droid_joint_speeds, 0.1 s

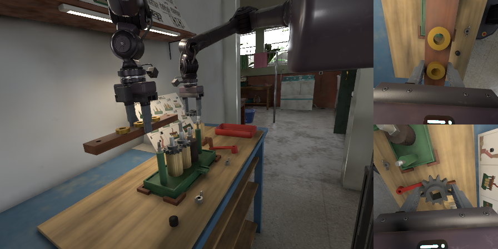R joints 102 33 -118 89 -69 10 66, 529 -185 206, 0 0 -100, 98 -20 0, 64. L joints 114 40 -123 104 -69 13 60, 480 197 249, 0 0 -100, -100 3 0, 43. Torso joints 862. Base. Camera 119 543 376, 51 -82 -26, -86 -50 -8

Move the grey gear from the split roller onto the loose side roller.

[-0.04, 0.16, -0.14, -0.41, 0.05, 0.14, -0.32, 0.51, -0.02, -0.01, -0.01, -0.01, 0.01, -0.01, 0.00, 0.70, 0.007, 0.000, 0.000, 0.00]
